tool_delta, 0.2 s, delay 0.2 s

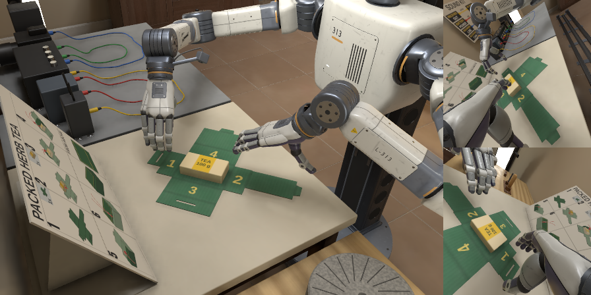R -128 588 774, 0 100 0, 0 0 -100, 77, tips 15 1 124, 21 93 125, 4 93 125, -12 93 122, -28 94 107. L 123 574 658, 0 100 0, 86 0 -50, 96, tips 15 37 106, 21 -130 107, 4 -130 109, -13 -131 105, -31 -124 85. Base. Camera 1462, 0 63 78, 100 -1 0

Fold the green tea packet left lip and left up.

R429457497500500470501t500499500i500500500m500500500r500500500l499500500 L500500500500500500500t500500500i500500500m500501500r500500500l500500499
